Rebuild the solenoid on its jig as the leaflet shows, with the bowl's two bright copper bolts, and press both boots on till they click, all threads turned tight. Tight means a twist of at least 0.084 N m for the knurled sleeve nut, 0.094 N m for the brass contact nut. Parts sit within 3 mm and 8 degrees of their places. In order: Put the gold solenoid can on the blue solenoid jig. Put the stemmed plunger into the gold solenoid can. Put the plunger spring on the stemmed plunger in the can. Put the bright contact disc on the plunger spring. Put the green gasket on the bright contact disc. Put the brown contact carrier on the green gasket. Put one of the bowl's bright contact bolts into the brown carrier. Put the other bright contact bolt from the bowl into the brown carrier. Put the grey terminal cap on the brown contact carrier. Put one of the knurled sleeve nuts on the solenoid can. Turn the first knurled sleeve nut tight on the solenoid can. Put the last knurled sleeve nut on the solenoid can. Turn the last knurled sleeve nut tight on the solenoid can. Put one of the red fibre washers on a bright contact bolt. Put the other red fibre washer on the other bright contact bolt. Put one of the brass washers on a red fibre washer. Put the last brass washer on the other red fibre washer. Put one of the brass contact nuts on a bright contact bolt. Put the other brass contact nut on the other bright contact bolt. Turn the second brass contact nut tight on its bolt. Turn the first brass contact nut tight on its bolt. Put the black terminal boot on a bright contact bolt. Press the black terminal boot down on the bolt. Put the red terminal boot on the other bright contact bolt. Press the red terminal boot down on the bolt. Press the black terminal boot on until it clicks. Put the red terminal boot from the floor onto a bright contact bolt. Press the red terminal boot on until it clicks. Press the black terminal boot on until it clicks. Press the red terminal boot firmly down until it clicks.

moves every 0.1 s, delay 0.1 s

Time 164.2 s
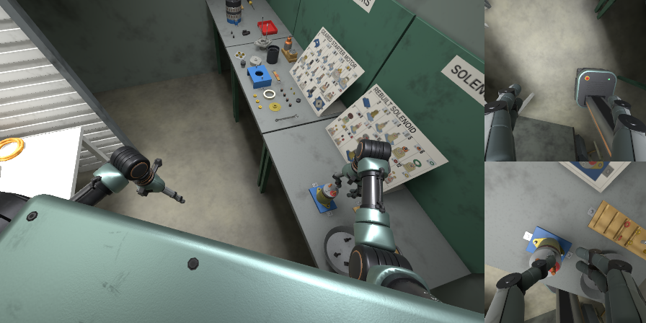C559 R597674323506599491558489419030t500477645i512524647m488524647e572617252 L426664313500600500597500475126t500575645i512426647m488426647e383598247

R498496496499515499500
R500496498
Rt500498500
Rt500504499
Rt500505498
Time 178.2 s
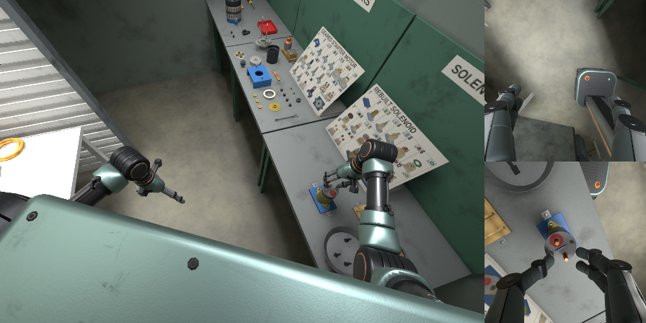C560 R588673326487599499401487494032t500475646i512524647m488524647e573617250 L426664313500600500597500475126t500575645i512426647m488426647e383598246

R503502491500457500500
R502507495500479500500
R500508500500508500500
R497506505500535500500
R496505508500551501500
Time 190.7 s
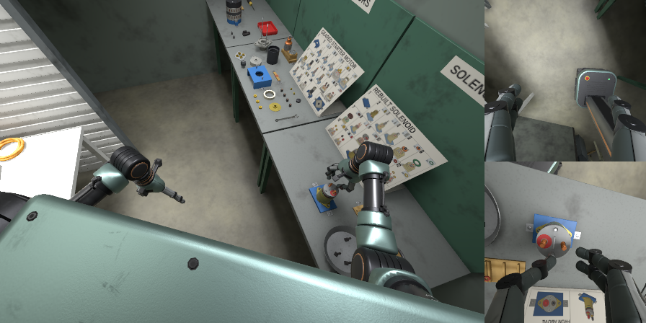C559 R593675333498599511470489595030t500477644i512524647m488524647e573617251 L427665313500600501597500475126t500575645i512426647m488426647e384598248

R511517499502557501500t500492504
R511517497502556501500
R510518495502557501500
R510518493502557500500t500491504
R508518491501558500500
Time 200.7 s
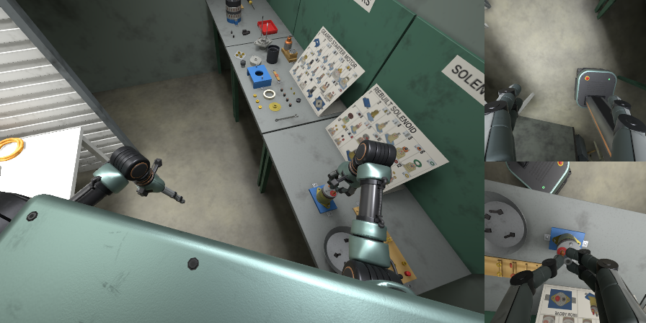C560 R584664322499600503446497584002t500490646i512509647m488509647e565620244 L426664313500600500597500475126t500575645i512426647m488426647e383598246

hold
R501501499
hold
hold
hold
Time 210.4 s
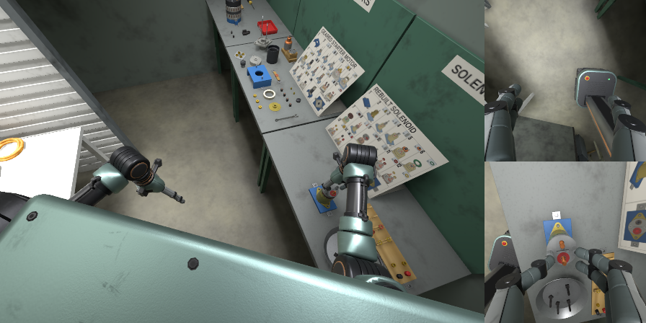C560 R588673326511599506588487545031t500475645i512523646m488523647e562620246 L426664313500600500597500475126t500575645i512426647m488426647e383598246

R493500507500441500500
R492500505500441500500
R491499503500441500500
R490499501500442500500
R490499498500442500500
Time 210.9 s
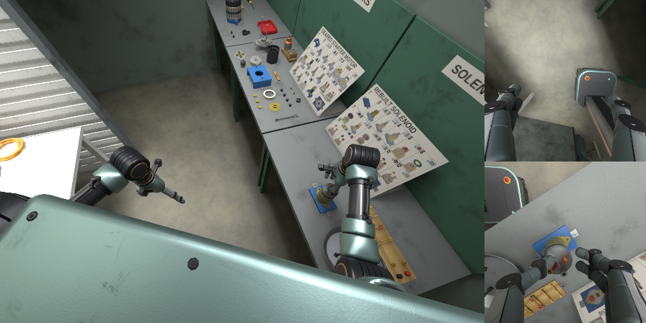C560 R583673329500599512500488599031t500475645i512523646m488523647e563620245 L426664313500600500597500475126t500575645i512426647m488426647e383598246

R490499496500441500500
R490499494500441500500
R492500492500442500500
R494500490500444500500
R497499489500444500500
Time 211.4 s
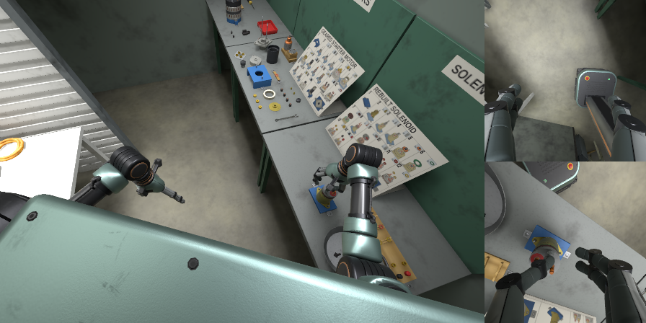C560 R578673327490599507417488554031t500475645i512523646m488523647e564620245 L426664313500600500597500475126t500575645i512426647m488426647e383598246

R499499489500443500500
R501499489500445500500
R502500489500444500500
R502502491500455500500
R502506495500478500500
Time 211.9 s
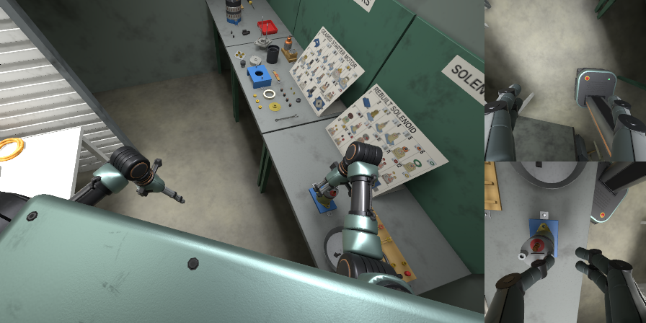C560 R577673320489599494414487451031t500475645i512523646m488523647e564619247 L426664313500600500597500475126t500575645i512426647m488426647e383598246

R500507500500504500500
R498506504500532500500
R497505507500550501500
R498505509500555502500t500497501
R500505509500557502500t500497502
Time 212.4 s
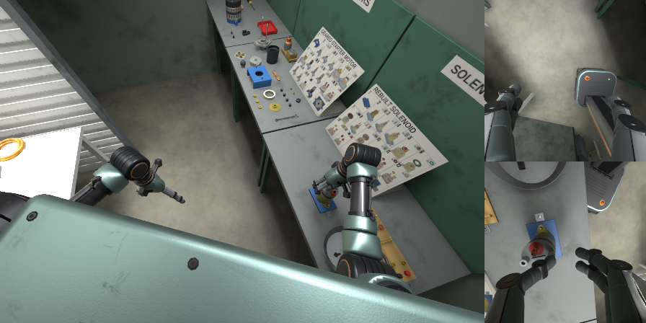C559 R577674324488599501401488504029t500478644i512523646m488523647e565619247 L426664313500600500597500475126t500575645i512426647m488426647e383598247

R502505509500558501500t500496502
R504505509500556501500
R506505508501556502500t500495502
R509505506501556502500
R511505504501558501500t500496502
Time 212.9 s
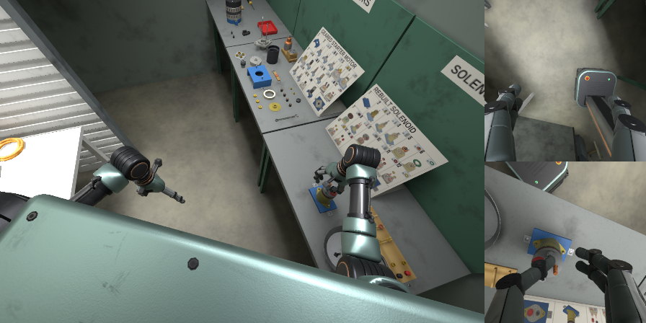C559 R580674329494599510446488583030t500476645i512523646m488523647e564620246 L427664313500600500597500475126t500575645i512426647m488426647e384598247

R511506501501557501500
R511506499501556501500t500496502
R511506497501557500500
R511506494501557500500
R510506492501557500500t500496502
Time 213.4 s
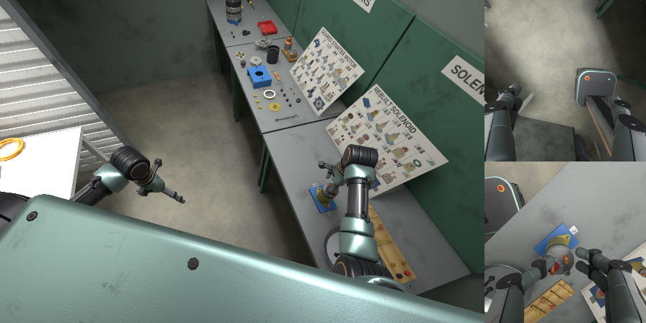C559 R586674329507599510555487582030t500476645i512523646m488523647e563620246 L426664313500600500597500475126t500575645i512426647m488426647e384598247

R508506491501556500500
R506506489501556500500
R504507488500558500500
R502506488500557499500t500495502
R500506488500558499500
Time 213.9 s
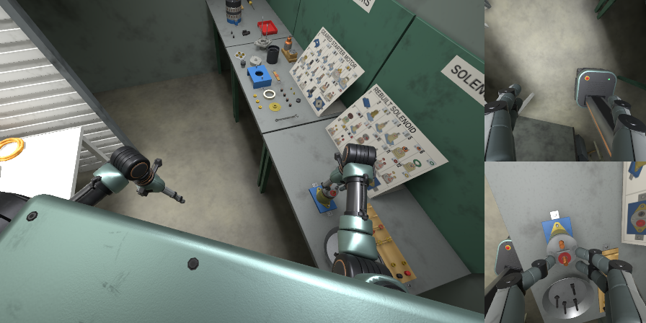C559 R588674324512599499599488493030t500476646i512523646m488523647e562619248 L426664313500600500597500475126t500575645i512426647m488426647e384598247

R498506488500558499500
R496506489500557499500t500494502
R494506490499556500500
R495504492499549500500t500493502
R497500494499527499500
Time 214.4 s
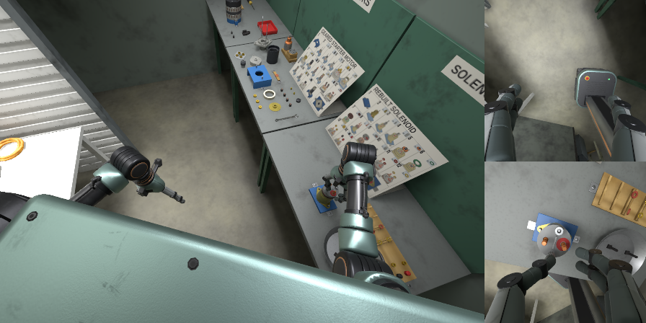C559 R585674319506599489547488413030t500477646i512523646m488523647e563619248 L426664313500600500597500475126t500575645i512426647m488426647e383598247

R499497496t500493501
R500497498
Rt500499500
Rt500504499
Rt500505499
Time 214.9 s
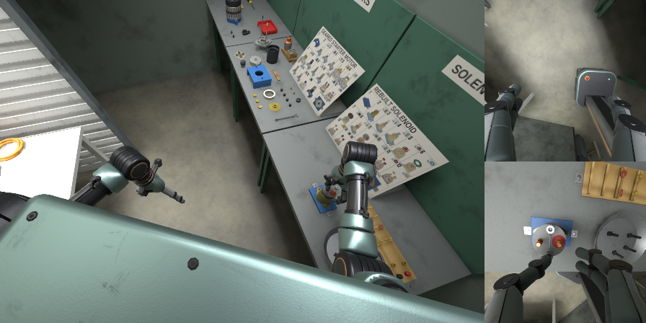C560 R585673318506599488540487410035t500471647i512523646m488523647e562619248 L426664313500600500597500475126t500575645i512426647m488426647e383597246

R502499500500492500500
R505499503500470500500
R508499506500452500500
R507499507500445500500
R505499508500445500500
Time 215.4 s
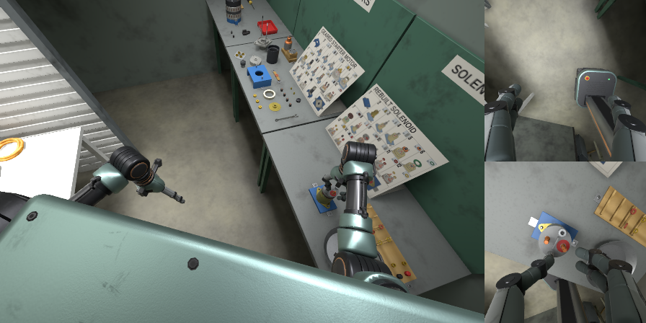C560 R587673320511599492580487441031t500475646i512523646m488523647e562619248 L426664313500600500597500475126t500575645i512426647m488426647e383598246

R503499509500444500500
R501499509500443500500
R499500509500443500500
R497500508500442500500
R495499507500441500500
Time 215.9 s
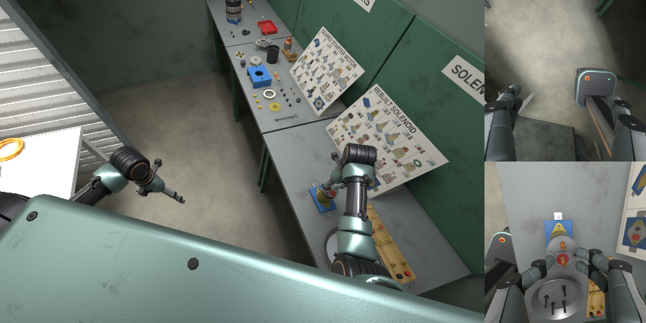C560 R588673326512599505590487541031t500475646i512523646m488523647e561620246 L426664313500600500597500475126t500575645i512426647m488426647e383598246

R493499506500442500500
R491499505500442500500
R490499503500441500500
R490500500500441500500
R490500498500441500500
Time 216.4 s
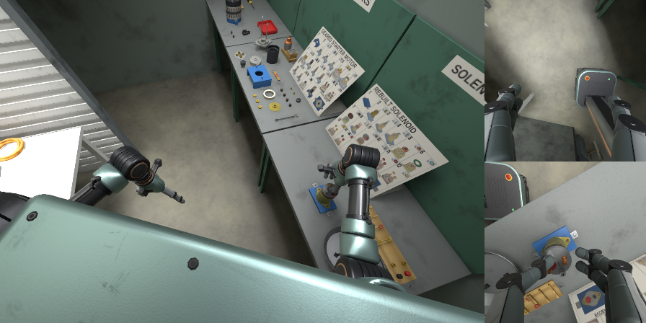C560 R582673329500599513493487599031t500475646i512523646m488523647e563620245 L426664313500600500597500475126t500575645i512426647m488426647e383598246

R490499495500441501500
R491499493500441501500
R493499492500443500500
R495499490500444500500
R497499489500444500500
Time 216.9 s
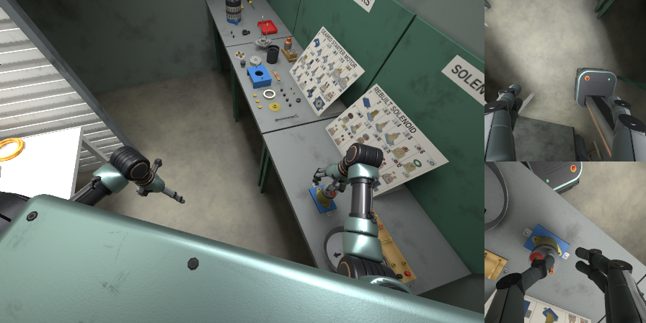C560 R577673326488599505409487539031t500475646i512523646m488523647e564619246 L426664313500600500597500475126t500575645i512426647m488426647e383598246

R499500489500445500500
R501500489500445500500
R503499489501445500500
R503502492501460500500
R501508496
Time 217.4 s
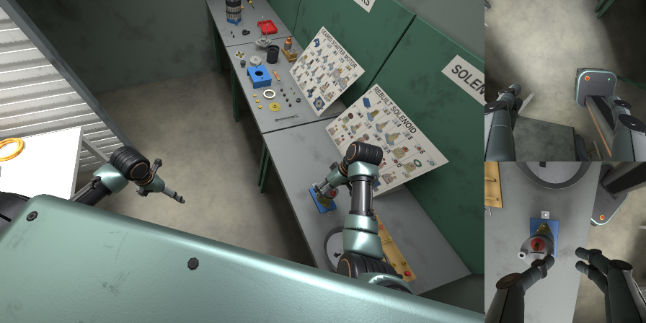C560 R578673320489599494416487448031t500475646i512523646m488523647e565619247 L426664313500600500597500475126t500575645i512426647m488426647e383598246

R499507502500514500500
R497505506499539500500
R497505508499553501500
R498505509500556501500
R501505509500557502500t500497501
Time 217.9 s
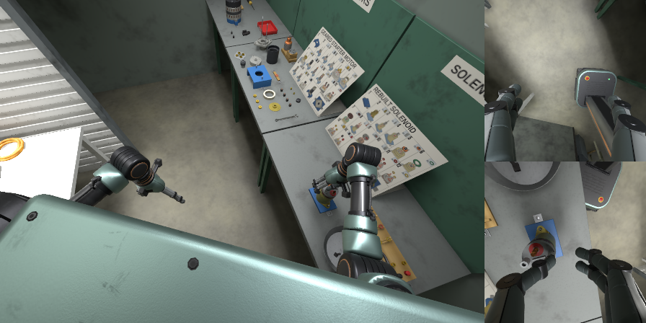C559 R577674325489599502401489512029t500477645i512523646m488523647e565619247 L426664313500600500597500475126t500575645i512426647m488426647e383598247

R503505509500556502500
R505505508501557501500
R507505507501556501500t500497502
R509505505501556502500t500497502
R510505504501558501500
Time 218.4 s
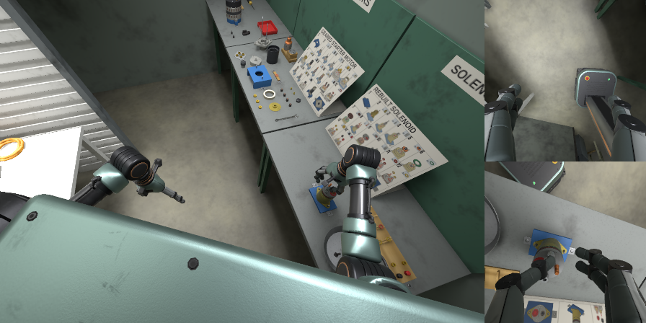C559 R581674329496599512461488591030t500476645i512523646m488523647e564620246 L427664313500600500597500475126t500575645i512426647m488426647e384598247

R511505501501557501500t500497502
R511505499501556501500
R511506497501556501500
R510506494501557500500t500497501
R509506492501557500500t500497501
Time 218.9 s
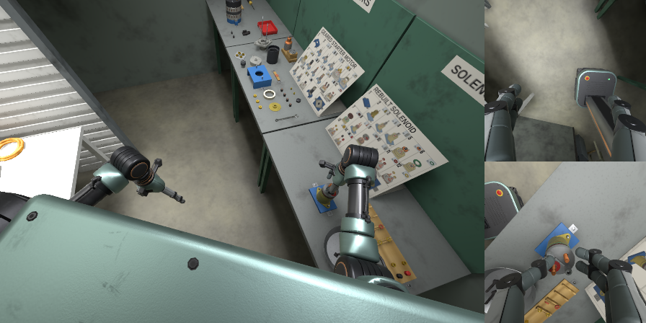C559 R586674329508599510560488579031t500475646i512523646m488523647e563620246 L427664313500600500597500475126t500575645i512426647m488426647e384598247

R507506491501557500500
R506506490501557500500
R503506488500557500500
R502506488500558499500
R499506488500557499500
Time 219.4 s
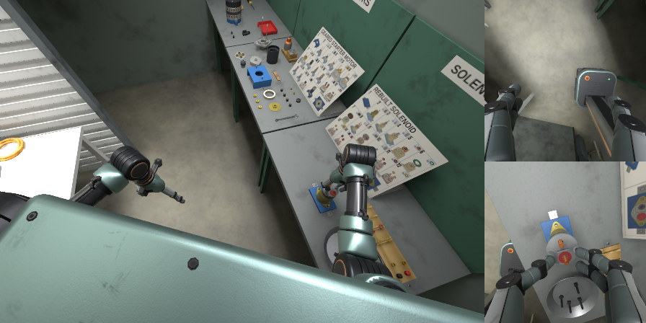C559 R588674323512599498598488486030t500476645i512523646m488523647e562619247 L426664313500600500597500475126t500575645i512426647m488426647e383598247

R498506489500557499500
R496506490499558500500
R494505491499556500500t500495502
R495502493499542499500
R498497495499521499500
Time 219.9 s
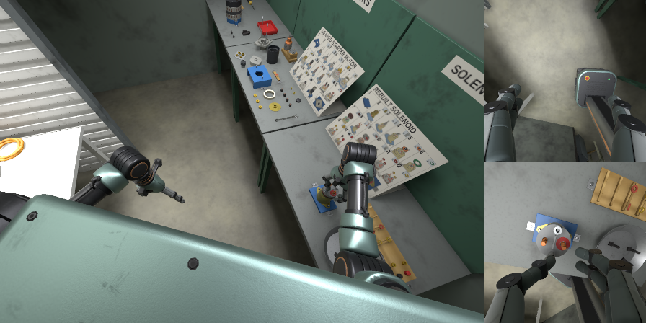C559 R585674319505599489545488411030t500476646i512523646m488523647e563619248 L426664313500600500597500475126t500575645i512426647m488426647e383598247

R500496497t500495502
Rt500498500
Rt500502499
Rt500503498
Rt500503499
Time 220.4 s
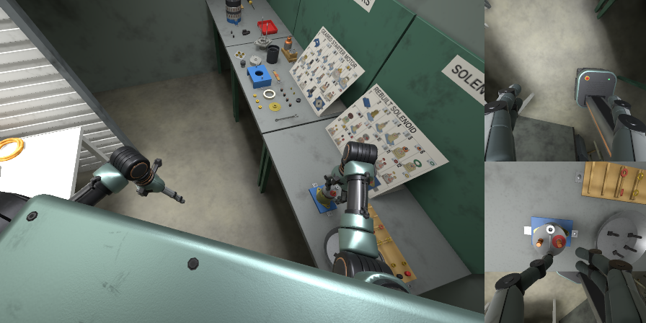C560 R585673318505599488540487409033t500474646i512523646m488523647e563619248 L426664313500600500597500475126t500575645i512426647m488426647e383597246

R503499501500486500500
R507499504500463500500
R508498506500448500500
R506499507500445500500
R504499508500445500500
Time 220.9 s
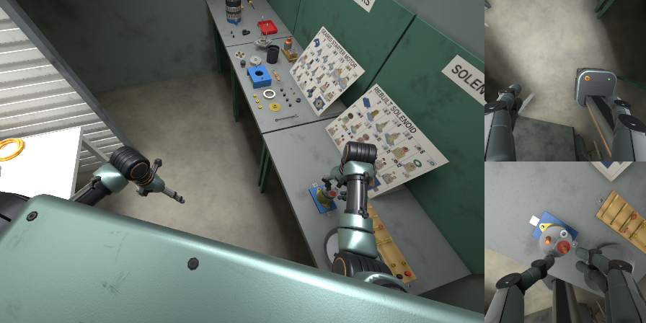C560 R588673321511599494588487454031t500475646i512523646m488523647e562619247 L426664313500600500597500475126t500575645i512426647m488426647e383598246

R503499509501443500500
R501500509501444500500
R499500509500443500500
R496499508500441500500
R494499507500442500500
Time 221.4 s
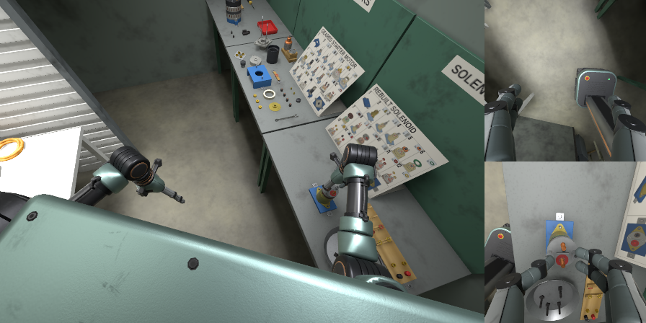C560 R587673327510599507582488556031t500475646i512523646m488523647e562620246 L426664313500600500597500475126t500575645i512426647m488426647e383598246

R492500506501442500500
R491499504501441500500
R490499502500441499500
R490499499500441499500
R490499497500442500500
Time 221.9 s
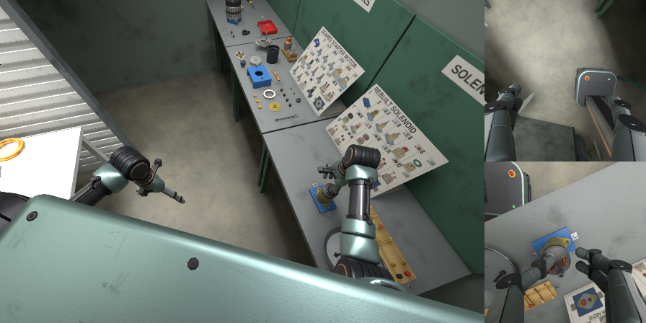C560 R582673329499599513486487598031t500475646i512523646m488523647e563620245 L426664313500600500597500475126t500575645i512426647m488426647e383598246

R491500495500442500500
R492500493500442500500
R493499491500442500500
R495499490500444500500
R497499489500444500500
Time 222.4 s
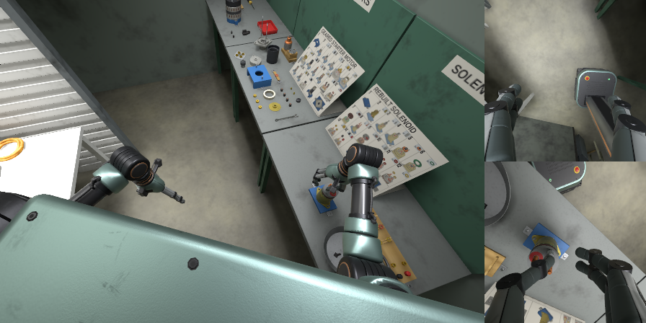C560 R577673325488599505407487534031t500475646i512523646m488523647e564620246 L426664313500600500597500475126t500575645i512426647m488426647e383598246

R500499488500444500500
R502500488500444500500
R503501490500448500500
R502504494500468500500
R501508498500492500500
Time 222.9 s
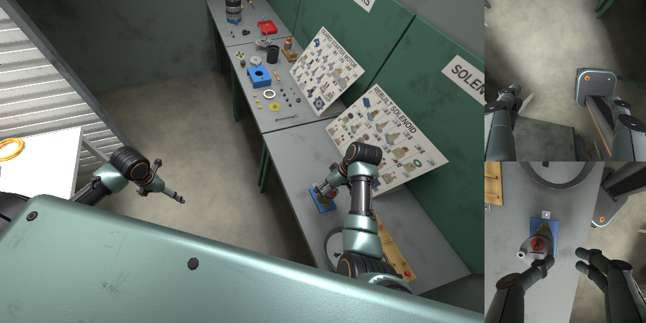C560 R578674320489599493416487447031t500475646i512523646m488523647e564619247 L426664313500600500597500475126t500575645i512426647m488426647e383598246

R499506503500522500500
R497505506500545500500
R497504508500554501500
R499504509500556502500t500497501
R502504509500557502500
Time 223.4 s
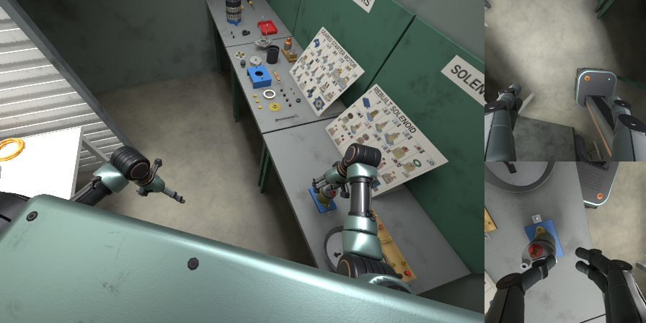C559 R577674325488599503402488517029t500477645i512523646m488523647e565619247 L426664313500600500597500475126t500575645i512426647m488426647e383598247

R504504509500558501500t500496502
R506504508500558501500
R507504507501556501500
R509505504501556501500t500496502
R511505502501557501500
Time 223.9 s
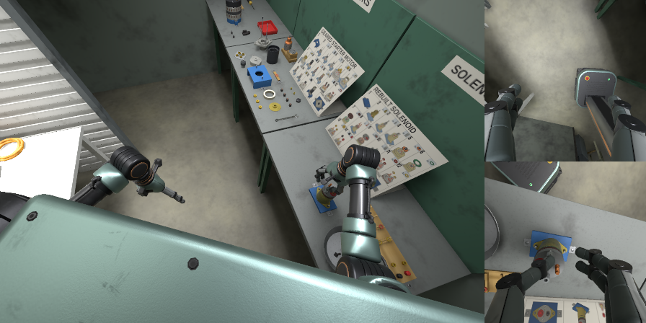C559 R581674329497599512466488593030t500476645i512523646m488523647e564620246 L427664313500600500597500475126t500575645i512426647m488426647e384598247

R512505500501558501500
R511505498501556501500
R511506495501557501500
R510506493501556500500
R508506491501556500500t500496501
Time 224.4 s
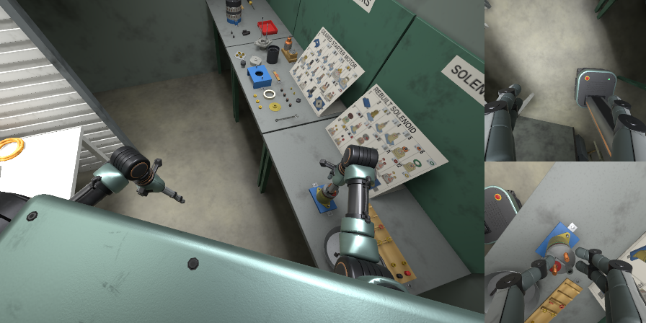C559 R587674328508599509565488575031t500476646i512523646m488523647e563620246 L426664313500600500597500475126t500575645i512426647m488426647e384598247

R507506490501556500500
R505506489500558500500
R503506488500557500500
R501505488500556499500t500496502
R498505488500558499500
